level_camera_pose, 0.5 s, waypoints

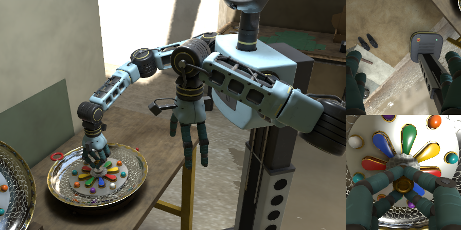R -278 797 1008, 1 100 0, 97 -1 -26, 0, tips 19 -7 129, 19 7 129, -19 8 130, -19 -8 129. L 40 462 653, 0 100 0, -27 0 96, 112, tips 19 66 131, 19 -66 131, -19 -66 131, -19 66 131. Base. Camera 919, 0 50 87, 100 -1 0
R430699502501600500597499474000t500500500i500500500m500500500r500500500 L510616413500600500473500596112t500500500i500500500m500500500r500500500 B500500500

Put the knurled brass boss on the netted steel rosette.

R430700502500600500597500474000t500506498i500490495m500490496r500511495
